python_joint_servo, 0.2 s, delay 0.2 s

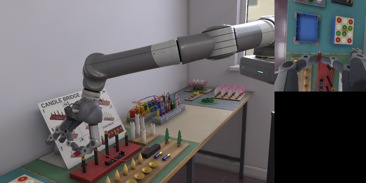R joints -37 92 -78 53 -63 -76 -136, 860 161 173, 30 11 -95, 71 -68 15, 5, tips 0 -17 158, 30 106 172, 0 11 160, -30 107 170. Torso joints 918. Base. Camera 801 1037 570, -16 -96 -23, -98 18 -4
arm.servo_j([-0.637, 1.598, -1.355, 0.924, -1.098, -1.324, -2.374])
arm.gripper.move(0.005)
arm.move_thumb(0.000, -0.017, 0.158)
arm.move_index(0.030, 0.106, 0.172)
arm.move_middle(0.000, 0.011, 0.160)
arm.move_ring(-0.030, 0.107, 0.170)
torso.move(0.918)
base.move(0.000, 0.000, 0.000)

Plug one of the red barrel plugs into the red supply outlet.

arm.servo_j([-0.656, 1.427, -1.393, 0.943, -1.196, -1.476, -2.278])
arm.gripper.move(0.000)
arm.move_thumb(0.000, -0.011, 0.155)
arm.move_index(0.030, 0.108, 0.170)
arm.move_middle(0.000, 0.003, 0.156)
arm.move_ring(-0.030, 0.096, 0.176)
